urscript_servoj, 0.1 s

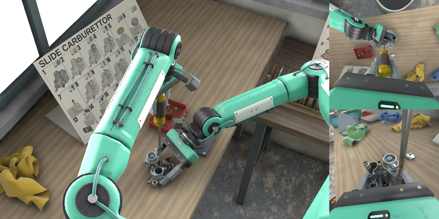R joints 66 51 -83 114 -89 25 -23, 561 -60 20, 28 84 -47, 95 -31 0, 75. L joints 108 2 -84 74 102 -100 -113, 581 -104 255, 6 0 -100, 13 99 1, 31. Torso joints 504. Base. Camera 139 433 1053, 40 -51 -76, -79 -61 -1
servoj([1.1451, 0.8985, -1.4422, 1.9905, -1.5517, 0.4370, -0.3968]) # right
rq_move(81) # right
servoj([1.8801, 0.0291, -1.4575, 1.2897, 1.7803, -1.7497, -1.9777]) # left
rq_move(184) # left
set_torso([0.504])
set_base([0.000, 0.000, 0.0000])

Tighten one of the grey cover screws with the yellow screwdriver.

servoj([1.1467, 0.8987, -1.4441, 1.9916, -1.5609, 0.4369, -0.3971]) # right
rq_move(104) # right
servoj([1.8546, 0.0381, -1.4234, 1.2950, 1.7706, -1.7532, -2.4454]) # left
rq_move(255) # left
set_base([0.000, 0.000, 0.0002])
